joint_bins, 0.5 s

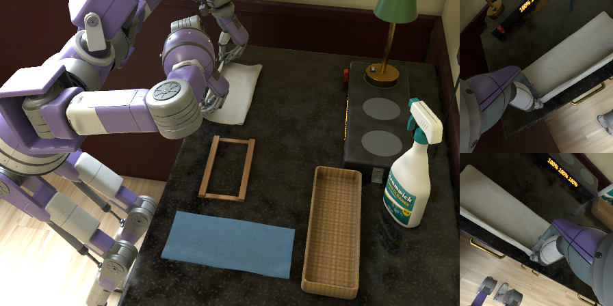R joints 140 10 -85 117 -90 94 -75, 361 80 31, -35 -1 -94, 94 2 -35, 0, tips 15 39 124, 22 50 126, 6 49 124, -12 47 122. L joints 105 91 -50 135 93 -92 45, 355 314 32, -35 0 -94, -94 -2 35, 0, tips 16 -39 125, 22 -50 126, 5 -46 125, -12 -47 121. Torso joints 295. Base. Camera 710 -1048 909, -18 73 -66, 97 24 0

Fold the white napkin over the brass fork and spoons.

129 128 129 126 130 129 127 89 124 84 142 130 164 137 128 150 133 128 145 128 129 126 130 127 129 125 128 96 124 174 143 130 91 138 127 99 133 128 111 129 128 128 128 128
